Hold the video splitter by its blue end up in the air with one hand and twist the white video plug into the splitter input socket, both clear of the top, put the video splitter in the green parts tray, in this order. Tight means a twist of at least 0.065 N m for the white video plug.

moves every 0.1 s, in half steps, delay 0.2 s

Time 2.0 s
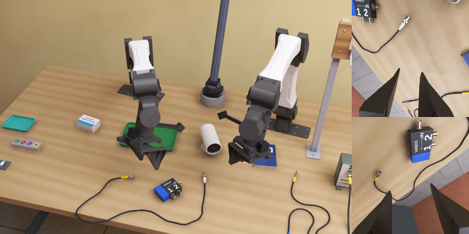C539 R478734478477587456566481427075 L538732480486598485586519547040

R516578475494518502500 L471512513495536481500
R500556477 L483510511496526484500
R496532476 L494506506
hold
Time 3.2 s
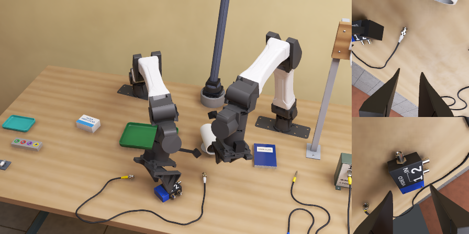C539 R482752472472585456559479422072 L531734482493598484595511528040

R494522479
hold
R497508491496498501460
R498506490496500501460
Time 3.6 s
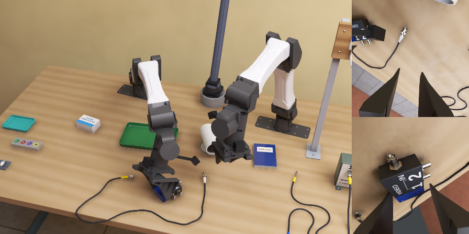C539 R482755470472585455559478422068 L531734482493598484595511528040

R500504487496500499460
R502502487496500499490
R500502487496500499490
R500502487496500499490
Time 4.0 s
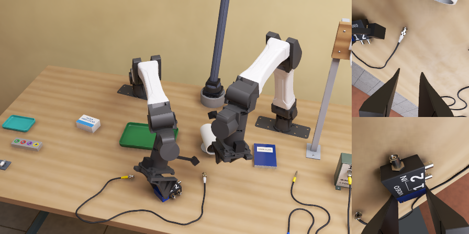C539 R481755470471585455559479422053 L531734482493598484595511528040

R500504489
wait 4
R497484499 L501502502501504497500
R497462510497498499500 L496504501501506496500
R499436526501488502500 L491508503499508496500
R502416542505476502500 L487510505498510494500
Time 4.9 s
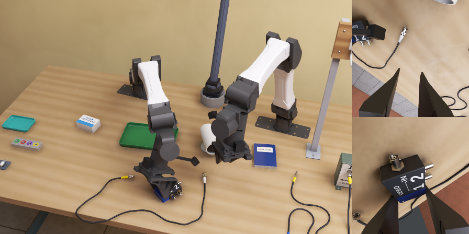C539 R481755470471584455559478422053 L531734482493598484596511527040

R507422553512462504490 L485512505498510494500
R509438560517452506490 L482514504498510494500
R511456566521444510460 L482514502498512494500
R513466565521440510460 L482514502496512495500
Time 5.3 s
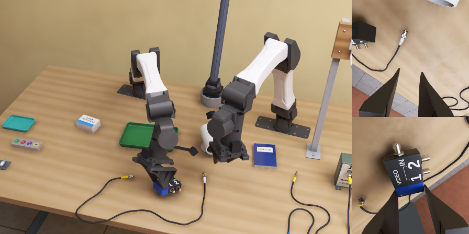C539 R482742474475584452568479429052 L528736484494599484597509523040

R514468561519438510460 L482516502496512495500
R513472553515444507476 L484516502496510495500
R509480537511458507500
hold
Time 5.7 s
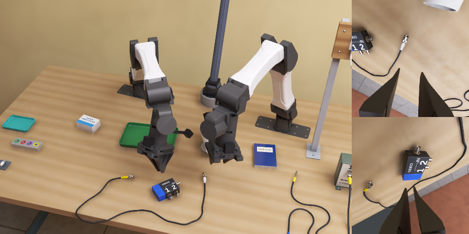C539 R483737482484587453584487447000 L526738485496599485598507518040

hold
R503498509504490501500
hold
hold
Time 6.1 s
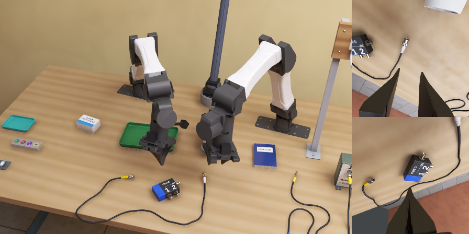C539 R484736485487588454589490456000 L525738485497599484598506517040

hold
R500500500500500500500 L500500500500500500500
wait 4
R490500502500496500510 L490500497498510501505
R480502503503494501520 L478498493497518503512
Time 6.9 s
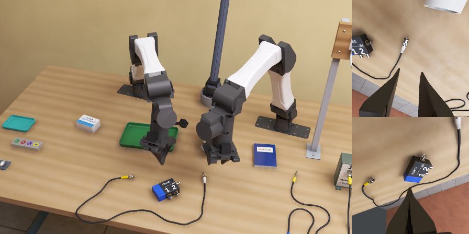C539 R483736485487588454590491457000 L525738485497599484598506517040

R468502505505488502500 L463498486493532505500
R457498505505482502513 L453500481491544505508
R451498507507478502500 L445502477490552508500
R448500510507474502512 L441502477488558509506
